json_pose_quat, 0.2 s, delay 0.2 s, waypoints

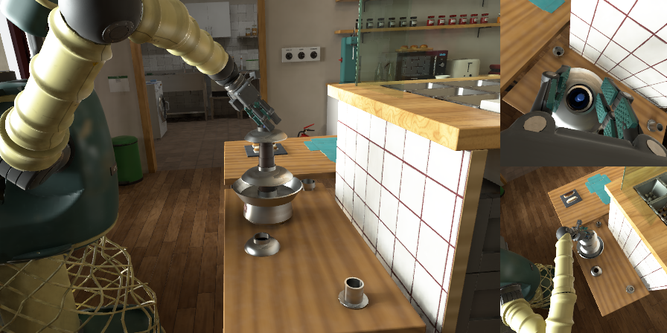R 698 -22 327, 61 19 -77, 30 -95 0, 54. Camera 552 -1090 541, 7 94 -32, 99 -9 -4
{"arm": {"position": [0.698, -0.022, 0.327], "rotation": [0.052, -0.929, -0.144, -0.337], "gripper": 0.054}}

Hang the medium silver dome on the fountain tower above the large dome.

{"arm": {"position": [0.698, -0.021, 0.317], "gripper": 0.042}}
